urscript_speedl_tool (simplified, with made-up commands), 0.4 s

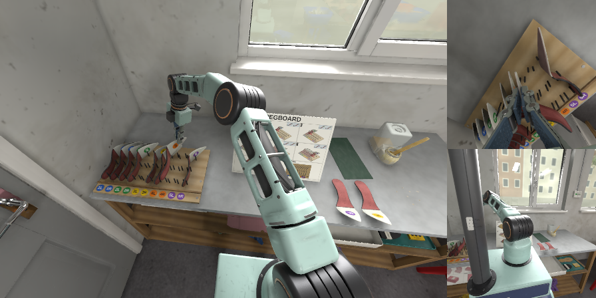R -211 617 601, -18 98 -6, 69 8 -72, 3. Base. Head 6 49. Camera 761, 0 75 66, 100 0 0

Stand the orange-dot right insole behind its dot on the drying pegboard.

speedl(in_tool([0.014, -0.003, 0.016, 0.01, -0.02, 0.04]), a=5)
rq_move(255)
set_base([0.000, 0.000, 0.000])
set_head([0.00, 0.00])
